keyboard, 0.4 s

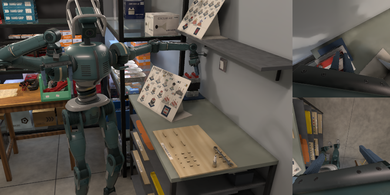R -411 424 1176, 0 100 0, -82 0 -57, 110. L 408 639 1970, 24 96 -15, -44 -3 -90, 12. Base. Camera 842, 0 40 92, 100 -1 0

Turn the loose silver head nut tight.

L> d1 e9 z15
